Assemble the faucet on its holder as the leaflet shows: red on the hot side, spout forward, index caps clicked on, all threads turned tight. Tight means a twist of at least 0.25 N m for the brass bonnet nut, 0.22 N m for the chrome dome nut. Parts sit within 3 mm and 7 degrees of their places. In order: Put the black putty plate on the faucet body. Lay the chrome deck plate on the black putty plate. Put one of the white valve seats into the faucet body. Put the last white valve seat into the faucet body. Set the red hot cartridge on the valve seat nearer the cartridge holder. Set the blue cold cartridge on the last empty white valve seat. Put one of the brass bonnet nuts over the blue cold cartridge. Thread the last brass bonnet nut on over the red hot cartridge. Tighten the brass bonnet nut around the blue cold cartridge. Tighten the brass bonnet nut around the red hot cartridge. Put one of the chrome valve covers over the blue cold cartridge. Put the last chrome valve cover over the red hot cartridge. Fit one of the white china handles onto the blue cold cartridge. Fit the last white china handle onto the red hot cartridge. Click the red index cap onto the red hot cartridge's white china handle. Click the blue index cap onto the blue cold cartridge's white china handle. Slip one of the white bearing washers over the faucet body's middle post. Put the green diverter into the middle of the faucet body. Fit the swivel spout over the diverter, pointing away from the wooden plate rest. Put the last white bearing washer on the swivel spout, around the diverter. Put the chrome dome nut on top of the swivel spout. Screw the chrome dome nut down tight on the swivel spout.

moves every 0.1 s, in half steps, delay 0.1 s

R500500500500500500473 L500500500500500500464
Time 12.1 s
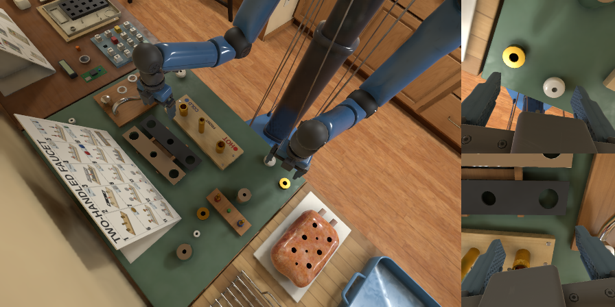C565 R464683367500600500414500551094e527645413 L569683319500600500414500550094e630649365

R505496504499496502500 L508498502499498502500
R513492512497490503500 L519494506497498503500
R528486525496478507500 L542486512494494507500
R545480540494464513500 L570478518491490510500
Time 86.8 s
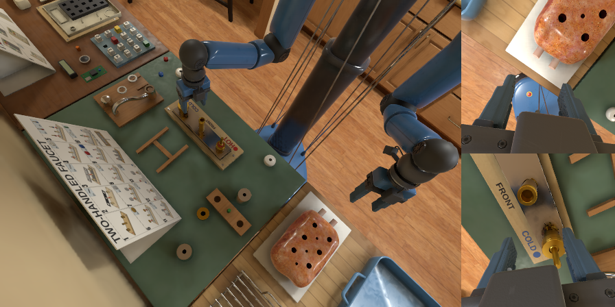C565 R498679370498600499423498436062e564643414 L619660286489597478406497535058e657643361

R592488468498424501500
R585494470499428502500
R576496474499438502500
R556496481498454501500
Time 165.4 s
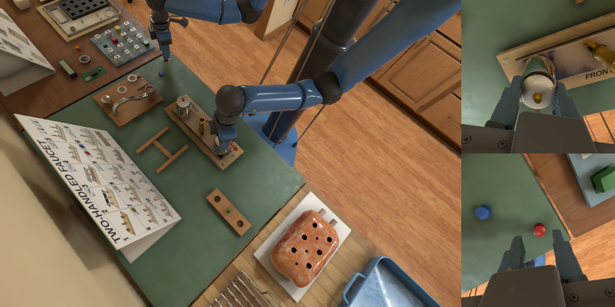C565 R459696445500600500461500592038e538642455 L518685341501600500476500597042e593636367

hold
hold
L499500502500500500518
hold
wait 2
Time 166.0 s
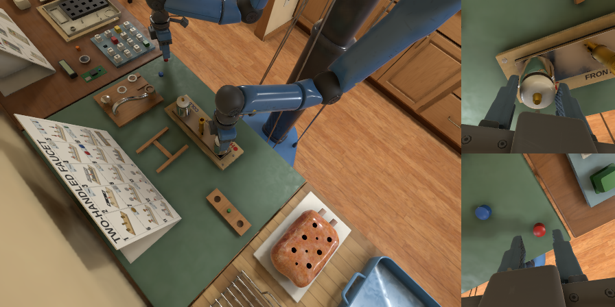C565 R459696445500600500461500592038e538642455 L518685341501600500476500597060e593636367

hold
hold
R500506500500508500500
R499514502500516500500
R499528502500520500500
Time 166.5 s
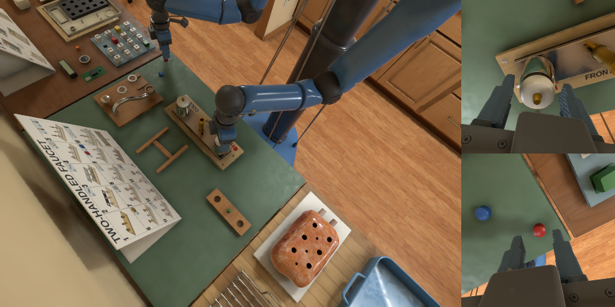C565 R459697445500600500465500594038e538642455 L518685341501600500476500597060e593636367

R499538502500518500500
R500534500500512500500
R500522500
R500510500
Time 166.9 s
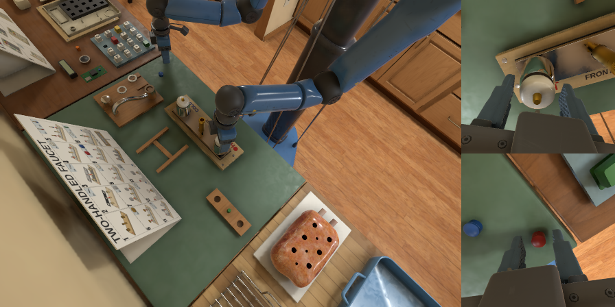C565 R459704445500600500476500597038e538642455 L518685341501600500476500597060e593636367

hold
R500500500
R500500500500500500471
hold
hold
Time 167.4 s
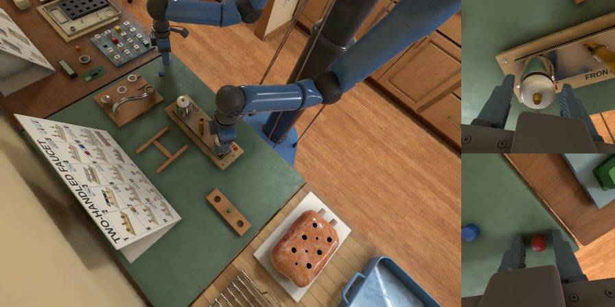C565 R459705445500600500476500597038e538642455 L518685341501600500476500597060e593636367

hold
hold
hold
hold
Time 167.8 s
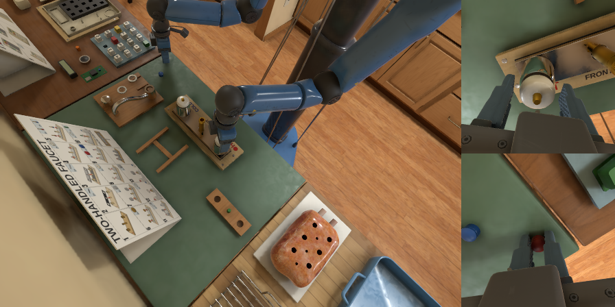C565 R459705445500600500476500597018e538642455 L518685341501600500476500597060e593636367

hold
R502488499 L500484500
R507474491 L501470498
R519466470 L502460492
R534466445500498500500 L503458482502500501474
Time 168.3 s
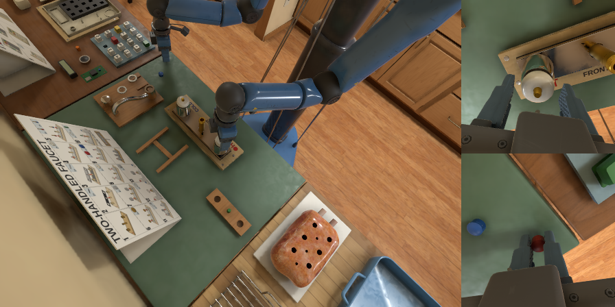C565 R460700443500600500476500597018e540642454 L518679340501600500476500597060e592635366

R548466420 L506466458504500499500
R559470403 L511480434504498499500
R563470395 L515498411
R564472393 L516516392500500500500
